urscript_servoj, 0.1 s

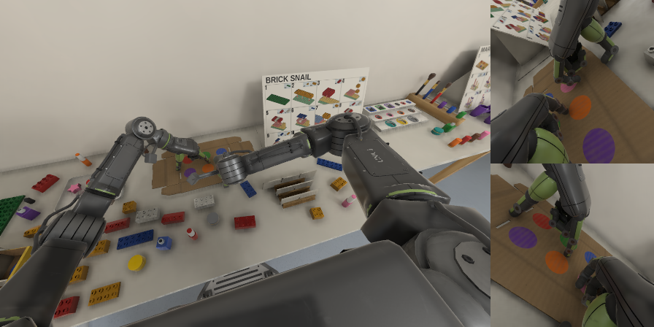R joints 78 26 -102 114 31 -80 96, 457 -28 4, 8 1 -100, 99 6 8, 31, tips 17 14 108, 16 77 108, 6 44 74, -10 40 66, -22 39 60. L joints 53 20 -42 73 75 -83 -54, 533 73 11, 1 0 -100, -4 100 0, 73, tips 14 14 122, 14 -106 123, 6 -43 75, -10 -40 67, -21 -39 60. Torso joints 337. Base. Head -15 51. Camera 93 -20 520, 60 -16 -78, -26 -97 0
servoj([1.3623, 0.4502, -1.7772, 1.9966, 0.5343, -1.3997, 1.6738]) # right
rq_move(172) # right
set_thumb([0.017, 0.014, 0.108]) # right
set_index([0.016, 0.077, 0.108]) # right
set_middle([0.006, 0.044, 0.074]) # right
set_ring([-0.010, 0.040, 0.066]) # right
set_little([-0.022, 0.039, 0.060]) # right
servoj([0.9180, 0.3472, -0.7336, 1.2715, 1.3142, -1.4483, -0.9484]) # left
rq_move(60) # left
set_thumb([0.014, 0.014, 0.122]) # left
set_index([0.014, -0.106, 0.123]) # left
set_middle([0.006, -0.043, 0.075]) # left
set_ring([-0.010, -0.040, 0.067]) # left
set_little([-0.021, -0.039, 0.060]) # left
set_torso([0.337])
set_base([0.000, 0.000, 0.0000])
set_head([-0.2638, 0.8943])

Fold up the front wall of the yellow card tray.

servoj([1.3658, 0.4507, -1.7739, 1.9903, 0.5372, -1.3977, 1.6698]) # right
rq_move(183) # right
set_thumb([0.016, 0.018, 0.106]) # right
set_little([-0.021, 0.038, 0.059]) # right
servoj([0.9082, 0.3411, -0.7521, 1.2546, 1.2984, -1.4489, -0.9529]) # left
rq_move(101) # left
set_thumb([0.018, 0.006, 0.125]) # left
set_index([0.019, -0.091, 0.128]) # left
set_middle([0.007, -0.043, 0.075]) # left
set_ring([-0.010, -0.040, 0.066]) # left
set_base([0.000, 0.000, 0.0002])
